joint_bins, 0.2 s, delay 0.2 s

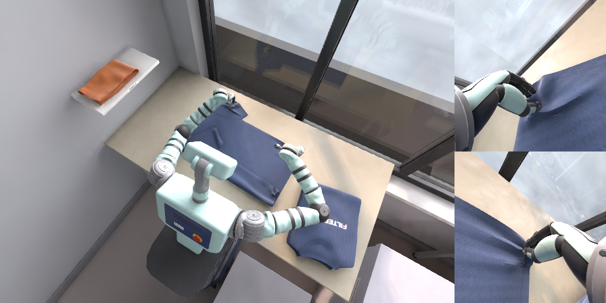R joints 73 68 -39 114 87 -121 120, 607 -271 28, 4 -2 -100, 89 -46 4, 0, tips 14 39 102, 18 45 104, 4 45 104. L joints 79 37 -21 70 60 -96 57, 761 218 13, 4 0 -100, -100 -5 -4, 19, tips 13 -26 104, 18 -58 105, 4 -58 106. Torso joints 88. Base. Camera -29 -250 1151, 38 25 -89, 50 -87 -3

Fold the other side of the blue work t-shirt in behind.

128 128 128 129 128 128 128 0 128 128 128 128 128 128 128 128 128 127 129 128 131 129 126 130 0 130 115 119 128 138 123 128 134 126 128 128 128 128
